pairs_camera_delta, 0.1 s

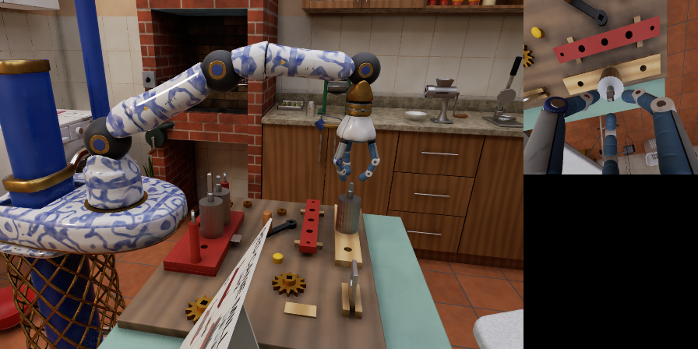R 225 -2 877, -2 94 35, 82 -19 54, 38, tips 0 -27 147, 23 13 147, -23 14 147. Base. Camera 496, 1 -94 -35

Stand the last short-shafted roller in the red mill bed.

position x=+2 y=+5 z=+2 rotation rx=+0.0 ry=+0.2 rz=-0.4 grip=+1 thumb thumb_x=+0 thumb_y=+0 thumb_z=+0 index index_x=+0 index_y=+0 index_z=+0 middle middle_x=+0 middle_y=+0 middle_z=+0 | base forward=+0 left=+0 turn_left=+0.0
